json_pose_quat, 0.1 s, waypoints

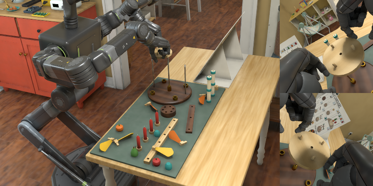R 459 57 259, -3 14 -99, 48 87 11, 13, tips 15 27 125, 15 67 125, 6 43 74, -10 40 66, -22 39 60. L 382 164 260, 11 -6 -99, -98 -18 -10, 13, tips 15 -27 124, 15 -66 125, 6 -44 74, -10 -40 66, -21 -39 60. Base. Camera 1084 -1247 955, -42 74 -52, 89 45 -8
{"right": {"position": [0.459, 0.057, 0.259], "rotation": [0.033, -0.246, -0.966, -0.066], "gripper": 0.013, "thumb": [0.015, 0.027, 0.125], "index": [0.015, 0.067, 0.125], "middle": [0.006, 0.043, 0.074], "ring": [-0.010, 0.040, 0.066], "little": [-0.022, 0.039, 0.060]}, "left": {"position": [0.382, 0.164, 0.260], "rotation": [0.014, -0.765, 0.641, -0.060], "gripper": 0.013, "thumb": [0.015, -0.027, 0.124], "index": [0.015, -0.066, 0.125], "middle": [0.006, -0.044, 0.074], "ring": [-0.010, -0.040, 0.066], "little": [-0.021, -0.039, 0.060]}, "base": [0.000, 0.000, 0.000]}

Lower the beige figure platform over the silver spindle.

{"right": {"position": [0.465, 0.076, 0.259], "rotation": [0.033, -0.241, -0.967, -0.069], "gripper": 0.014, "thumb": [0.015, 0.027, 0.124], "index": [0.015, 0.071, 0.127], "ring": [-0.010, 0.040, 0.067], "little": [-0.021, 0.038, 0.060]}, "left": {"position": [0.392, 0.178, 0.260], "rotation": [0.013, -0.760, 0.646, -0.060], "gripper": 0.016, "index": [0.016, -0.071, 0.127], "little": [-0.021, -0.039, 0.059]}}
